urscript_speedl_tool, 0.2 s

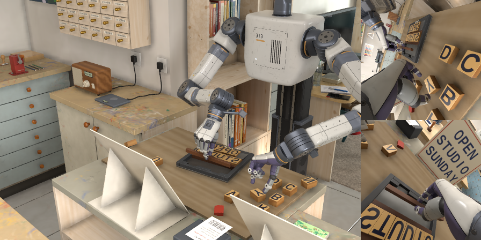R 91 754 1418, -6 100 4, -56 0 -83, 0, tips 15 36 124, 16 57 125, 7 45 63, -10 43 56, -22 41 51. L 251 759 1212, -33 93 -17, 45 0 -89, 33, tips 15 -14 124, 15 -80 125, 6 -44 74, -10 -40 66, -21 -39 60. Base. Camera 825, -1 39 92, 100 2 0

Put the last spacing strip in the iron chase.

speedl(in_tool([0.001, -0.009, 0.031, -0.13, 0.00, 0.05]), a=5) # right
rq_move(255) # right
set_thumb([0.000, 0.000, 0.000]) # right
set_index([0.000, 0.000, 0.000]) # right
set_middle([0.000, 0.000, 0.000]) # right
set_ring([0.000, 0.000, 0.000]) # right
set_little([0.000, 0.000, 0.000]) # right
speedl(in_tool([0.000, 0.000, 0.000, 0.00, 0.00, 0.00]), a=5) # left
rq_move(168) # left
set_thumb([0.000, 0.000, 0.000]) # left
set_index([0.000, 0.000, 0.000]) # left
set_middle([0.000, 0.000, 0.000]) # left
set_ring([0.000, 0.000, 0.000]) # left
set_little([0.000, 0.000, 0.000]) # left
set_base([0.000, 0.000, 0.00])
